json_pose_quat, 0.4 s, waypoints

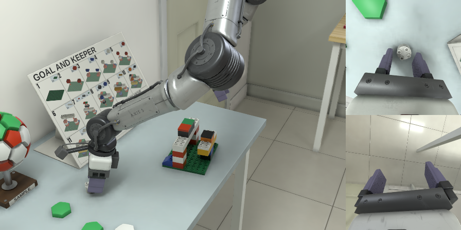R -101 -195 684, -37 36 -85, 37 90 22, 94. L 437 399 779, 24 0 -97, -3 -100 0, 48. Base. Camera 393 1302 1492, -16 -85 -50, -98 19 -1
{"right": {"position": [-0.101, -0.195, 0.684], "rotation": [0.223, -0.161, -0.949, -0.152], "gripper": 0.094}, "left": {"position": [0.437, 0.399, 0.779], "rotation": [0.000, -0.993, 0.014, -0.120], "gripper": 0.048}, "base": [0.000, 0.000, 0.000]}

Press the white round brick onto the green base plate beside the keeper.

{"left": {"position": [0.437, 0.399, 0.769], "rotation": [0.001, -0.993, 0.014, -0.121], "gripper": 0.008}}
